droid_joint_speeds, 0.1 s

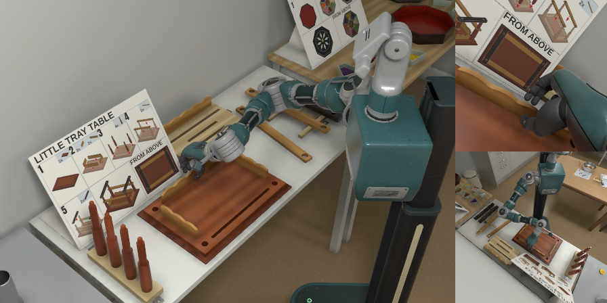R joints 53 42 -68 115 17 -107 98, 537 -172 62, 13 -10 -99, 74 -65 16, 24, tips 15 27 124, 23 67 125, 6 67 125, -10 40 66, -21 39 60. Torso joints 623. Base. Camera 414 1136 1308, 1 -75 -66, -100 -2 1

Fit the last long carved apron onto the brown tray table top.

[0.18, 0.14, 0.22, 0.16, 0.20, -0.16, -0.21, 0.75, 0.000, 0.000, 0.000, 0.000, 0.000, 0.000, 0.000, 0.000, 0.000, 0.000, 0.000, 0.000, 0.000, 0.000, 0.000, 0.000, 0.000, 0.000, 0.00]
